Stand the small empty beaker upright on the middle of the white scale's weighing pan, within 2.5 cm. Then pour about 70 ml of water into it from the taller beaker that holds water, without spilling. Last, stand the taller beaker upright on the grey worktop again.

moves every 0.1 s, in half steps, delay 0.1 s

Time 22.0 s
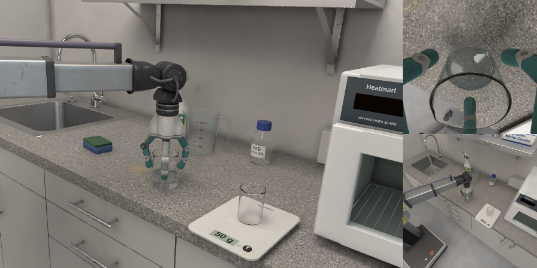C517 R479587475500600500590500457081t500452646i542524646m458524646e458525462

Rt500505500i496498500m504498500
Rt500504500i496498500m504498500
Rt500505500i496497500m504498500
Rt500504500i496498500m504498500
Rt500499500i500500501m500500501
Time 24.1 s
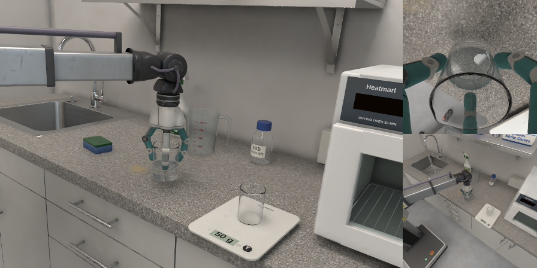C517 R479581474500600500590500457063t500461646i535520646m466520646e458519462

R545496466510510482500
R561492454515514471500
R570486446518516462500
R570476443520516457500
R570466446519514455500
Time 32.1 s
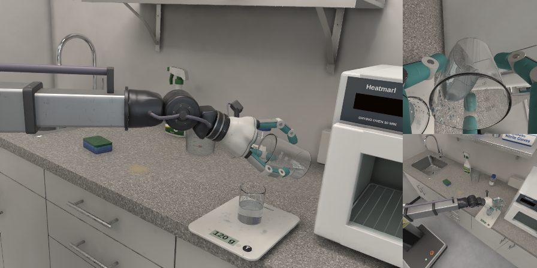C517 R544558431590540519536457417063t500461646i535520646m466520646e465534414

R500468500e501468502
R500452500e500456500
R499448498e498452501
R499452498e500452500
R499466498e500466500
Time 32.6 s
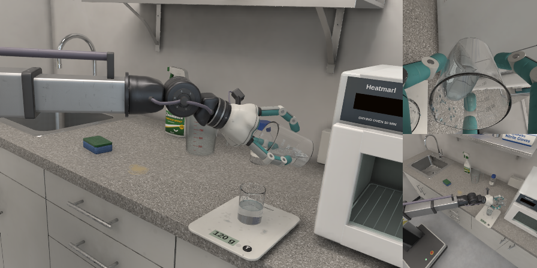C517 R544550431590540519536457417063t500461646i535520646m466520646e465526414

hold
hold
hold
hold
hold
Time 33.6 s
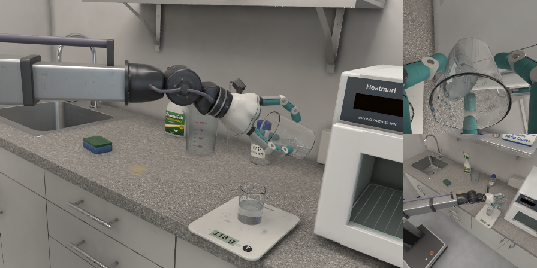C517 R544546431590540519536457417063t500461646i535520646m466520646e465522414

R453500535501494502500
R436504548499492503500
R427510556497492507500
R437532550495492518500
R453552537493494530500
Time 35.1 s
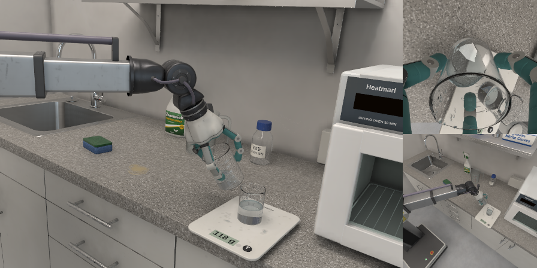C517 R515575454545588516568477430063t500461646i535520646m466520646e464521435

R476526522488496536500
R476522522488496536500
R476516522488496534500
R476510522489496531500
R478506521490496525500
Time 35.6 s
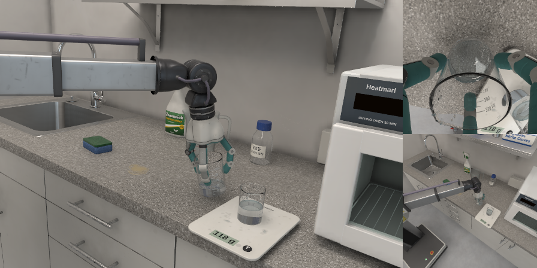C517 R508582459516598506575492434063t500461646i535520646m466520646e475521445

R480502517493496519500
R484500512494498513500
R488498508497498509500
R493500504
hold
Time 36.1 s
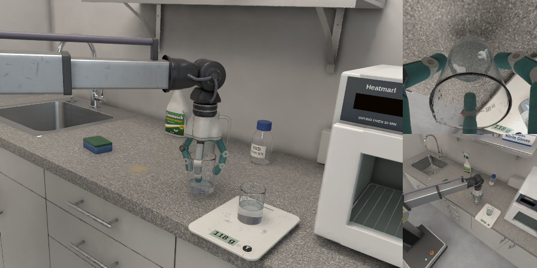C517 R503583462500600500577500436063t500461646i535520646m466520646e480521452

hold
hold
hold
R500508500e502510499
R500520500e502522499
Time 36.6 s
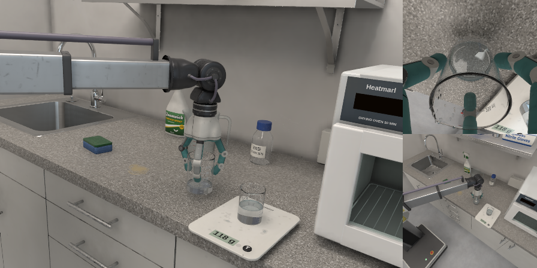C517 R502583463500600500577500437063t500461646i535520646m466520646e480521452

R500528500t500520494i471486489e502528499
R500520500e502522499
hold
hold
hold
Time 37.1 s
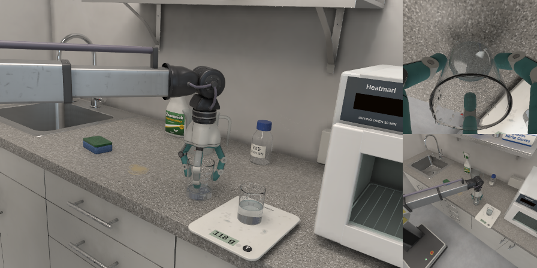C517 R502587463500600500577500437063t500462646i534520646m466520646e480526452

hold
hold
hold
hold
Rt500512497i482491495m517490495
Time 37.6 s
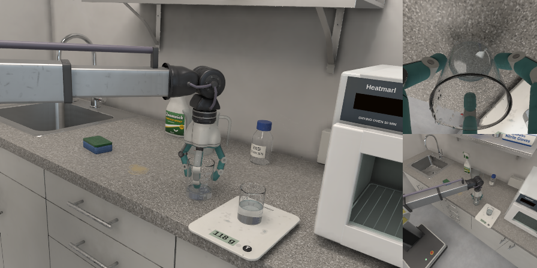C517 R502587463500600500577500437063t500462646i534520646m466520646e480526452

Rt500502500i497498500m503498500
Rt500499500i501500500m500500501
Rm499500500
Rt500499500i500501500
Rm500500499
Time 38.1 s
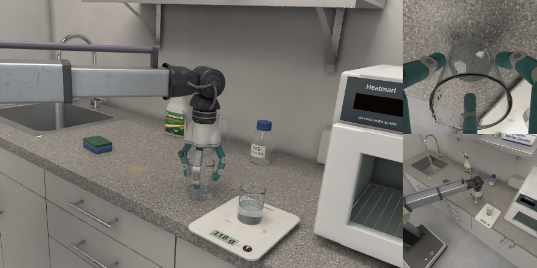C517 R502587463500600500577500437067t500460646i536521646m464521647e480526452

R500500500t500496500i503502500m497502500
Rt500491500i507504500m493504500
Rt500491500i508504500m492505500
Rm495503500
hold
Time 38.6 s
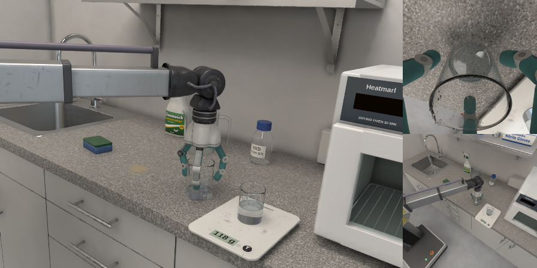C517 R502587463500600500577500437081t500452646i542525647m458524646e480526452

Ri501500500
hold
hold
R500498500
R500488500e502490499
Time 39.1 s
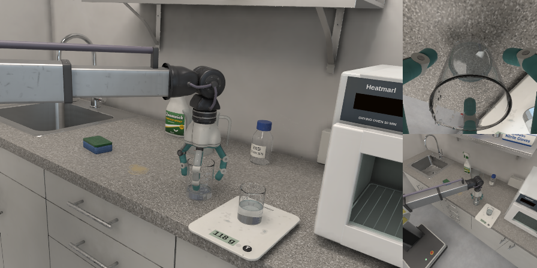C517 R502587463500600500577500437086t500449646i544526646m456526646e480526452

R500474500e502474499
R500456500e502462499
R499444498e502454499
R499436498e502452499
R500438500e502452499
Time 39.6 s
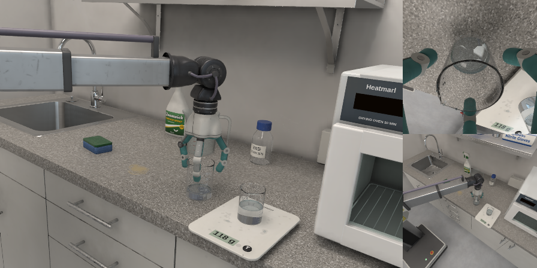C517 R502580463500600500577500437086t500449646i544526646m456526646e480519452

R500438500e502454499
R500440500e500454500
R500440500e500454500
R500440500e502454499
R500444500e500454500
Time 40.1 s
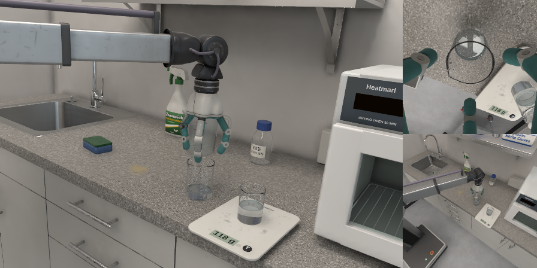C517 R502568463500600500577500437086t500449646i544526646m456526646e480506452

R500456500e500456500
R500474500e500474500
hold
hold
hold
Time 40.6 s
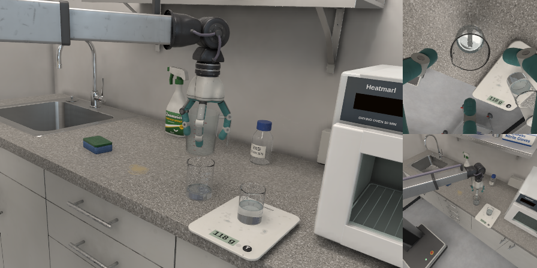C517 R502559463500600500577500437086t500449646i544526646m456526646e480498452

hold
hold
hold
hold
hold
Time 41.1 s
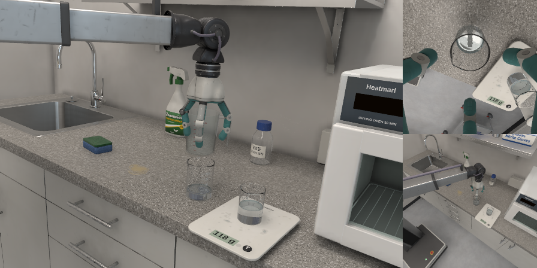C517 R502559463500600500577500437086t500449646i544526646m456526646e480498452

hold
hold
hold
hold
hold
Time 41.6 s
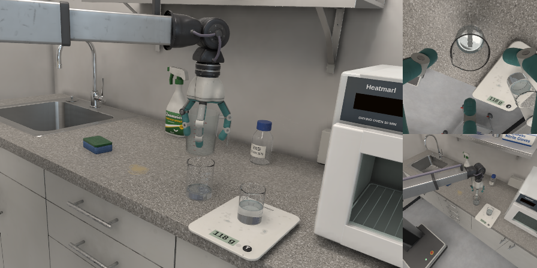C517 R502559463500600500577500437086t500449646i544526646m456526646e480498452

hold
hold
hold
hold
hold
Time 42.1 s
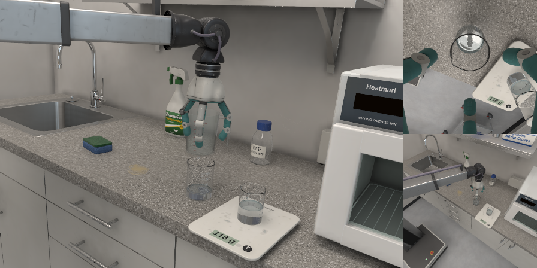C517 R502559463500600500577500437086t500449646i544526646m456526646e480498452

done
